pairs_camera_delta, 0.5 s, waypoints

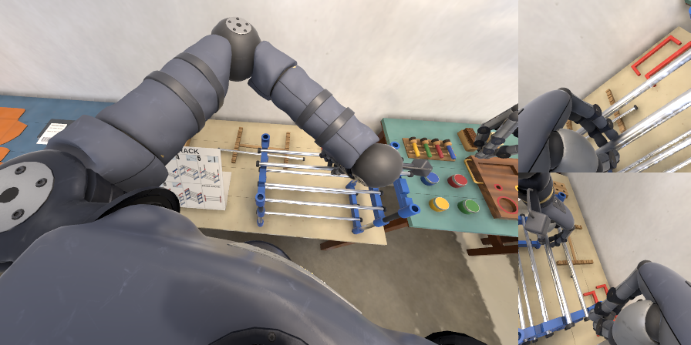R 430 -40 355, 0 45 89, -64 -69 34, 0, tips 13 41 124, 24 47 125, 6 51 124, -10 41 61, -21 40 55. L 212 -14 530, -2 45 89, -8 89 -45, 8, tips 15 -35 124, 24 -57 125, 6 -57 125, -10 -42 56, -22 -42 51. Base. Head 25 63. Camera 820, 0 -45 -89

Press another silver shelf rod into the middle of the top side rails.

R: position x=+0 y=+0 z=+0 thumb thumb_x=+0 thumb_y=+3 thumb_z=-1 index index_x=+0 index_y=+2 index_z=+0 middle middle_x=+0 middle_y=-1 middle_z=+0 ring ring_x=+0 ring_y=+0 ring_z=+0 little little_x=+1 little_y=+1 little_z=+0 | L: position x=-1 y=+7 z=+12 rotation rx=+0.5 ry=-0.3 rz=+0.4 grip=-8 thumb thumb_x=+2 thumb_y=-11 thumb_z=-4 index index_x=-1 index_y=+5 index_z=-1 middle middle_x=+0 middle_y=+6 middle_z=-3 ring ring_x=+0 ring_y=+0 ring_z=+0 little little_x=+0 little_y=+0 little_z=+0 | base forward=+0 left=+0 turn_left=+0.0
